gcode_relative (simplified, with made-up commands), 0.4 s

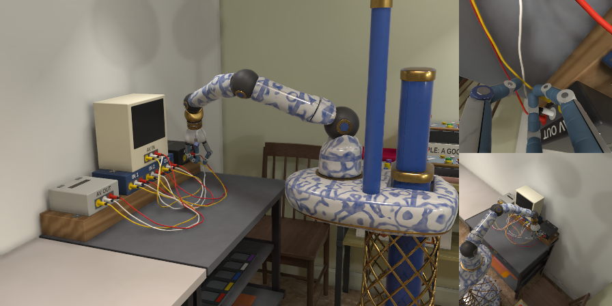R 660 -132 95, 9 -23 -97, 100 -1 10, 15, tips 0 -34 147, 7 -1 144, -6 -1 144. Base. Camera -210 1569 608, 38 -89 -25, -92 -39 -2

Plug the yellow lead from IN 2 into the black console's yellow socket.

G91 G1 X3.3 Y0.7 Z1.6 A0.6 B0.4 C1.0 S13.5
